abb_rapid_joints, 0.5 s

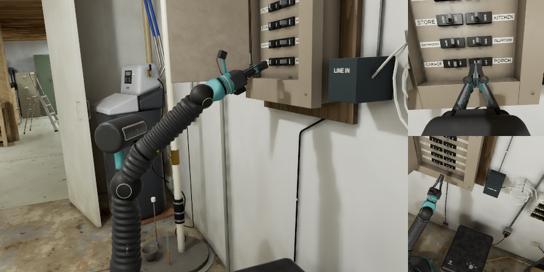R joints -28 -2 51 40 24 -31, 472 286 1289, 67 65 37, 70 -71 -2, 0. Torso joints 45. Camera 796 -837 1305, -43 88 -21, 90 43 -5
MoveAbsJ [-27.9,-2.0,51.2,40.4,23.5,-30.8], vmax, fine, tool0;
g_MoveTo 0.0;
Set_torso [44.6];

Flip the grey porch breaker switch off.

MoveAbsJ [-28.1,-0.7,50.2,46.5,21.9,-37.2], vmax, fine, tool0;
